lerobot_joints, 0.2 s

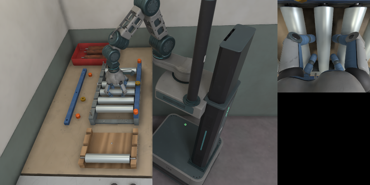R joints -1 -70 14 124 0 43 -8, 331 303 59, 0 0 -100, 19 98 0, 71, tips 0 -45 158, 45 0 157, 0 45 157, -45 0 157. Torso joints 588. Base. Camera -333 914 933, 45 -54 -71, -80 -60 -5
{"j1.pos": -0.9, "j2.pos": -69.6, "j3.pos": 13.6, "j4.pos": 123.6, "j5.pos": -0.1, "j6.pos": 42.8, "j7.pos": -8.5, "grip.pos": 44, "thumb_x.pos": 0.0, "thumb_y.pos": -44.9, "thumb_z.pos": 157.5, "index_x.pos": 44.8, "index_y.pos": 0.0, "index_z.pos": 157.1, "middle_x.pos": 0.0, "middle_y.pos": 44.8, "middle_z.pos": 157.2, "ring_x.pos": -44.9, "ring_y.pos": 0.0, "ring_z.pos": 157.1, "t1.pos": 588.1, "forward.pos": 0.0, "left.pos": 0.0, "turn_left.pos": 0.0}

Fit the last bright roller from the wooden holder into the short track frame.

{"j1.pos": -1.5, "j2.pos": -69.2, "j3.pos": 8.3, "j4.pos": 121.4, "j5.pos": 0.0, "j6.pos": 50.3, "j7.pos": -8.4, "grip.pos": 44, "thumb_x.pos": 0.0, "thumb_y.pos": -44.5, "thumb_z.pos": 157.6, "index_x.pos": 45.1, "index_y.pos": 0.0, "index_z.pos": 157.2, "middle_x.pos": 0.0, "middle_y.pos": 45.2, "middle_z.pos": 157.2, "ring_x.pos": -45.1, "ring_y.pos": 0.0, "ring_z.pos": 157.1, "t1.pos": 588.2, "forward.pos": 0.0, "left.pos": 0.0, "turn_left.pos": 0.0}
